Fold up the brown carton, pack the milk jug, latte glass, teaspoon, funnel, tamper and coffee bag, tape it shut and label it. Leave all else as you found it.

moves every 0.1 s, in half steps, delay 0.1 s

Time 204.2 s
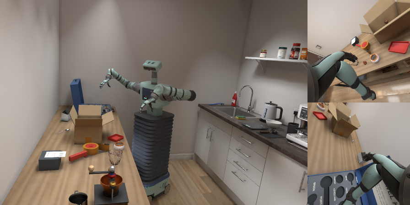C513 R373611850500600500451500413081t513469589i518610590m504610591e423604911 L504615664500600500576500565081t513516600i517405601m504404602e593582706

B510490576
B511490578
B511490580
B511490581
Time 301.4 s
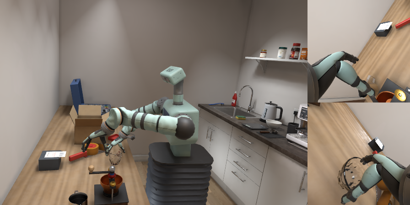C513 R454670585505600502408505460081t513483600i518595601m503596602e467630668 L446619484500600500600500499081t513512603i518411604m504409605e540575461

Ri500501499m500494502
Rt500496498m500494502
Rm500495501
Rm500496501
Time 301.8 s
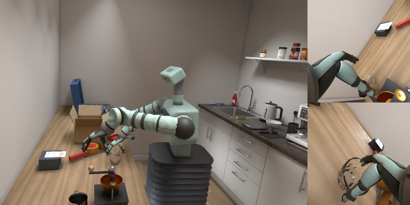C513 R454671585505600502408505460081t513482600i518595601m503589605e467631669 L446619484500600500600500499081t513512603i518411604m504409605e540575461

Rm500495500
Rm500495500
Rt500502501m500501500 L502496503
Rt500510504i500495502m500499501
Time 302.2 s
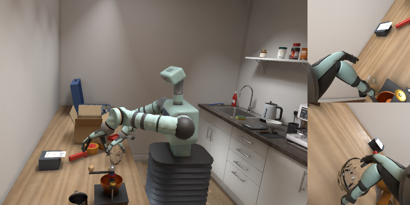C513 R454671585505600502408505460081t513481599i518596600m503585605e467630668 L446619484500600500600500499081t513512603i518411604m504409605e540575461

Rt500517505i500490503m500496500
Rt500521505i500487504m500492500
Rm500492500
Rt500515503i499490503m500489500
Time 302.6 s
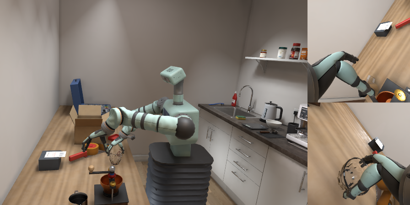C513 R454670585505600502408505460081t512490602i518590603m503586605e467630668 L446619484500600500600500499081t513512603i518411604m504409605e540575461

hold
R501494502m501489500
R501474504
R498452508500502500500
R492438520503506501500
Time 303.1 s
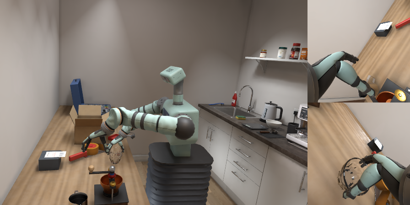C513 R454666586505600502408505461081t513490602i518589603m503585605e466628669 L446619484500600500600500499081t513512603i518411604m504409605e540575461

R485430532506512501500
R478426546507516500500
R471422556509520499500
R467420561507522500500
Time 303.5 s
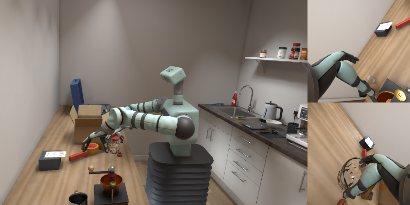C513 R449650595505600507404507472081t513490602i518589603m503585605e462614673 L446619484500600500600500499081t513512603i518411604m504409605e540575461

R468420563507522500500
R470420562507522500500
R468420563507522500500t498514503
R468420563507522500500
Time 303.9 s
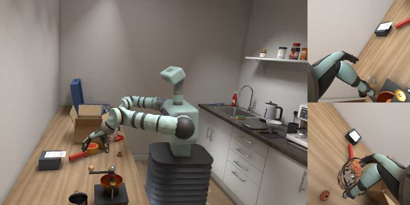C513 R442636607507599510401508487081t513489602i518589603m503585605e462601680 L446619484500600500600500499081t513512603i518411604m504409605e540575461

R468420563506522501500e516444528
R468420563506522501500
R470422562503522501500
R468424563503522501500
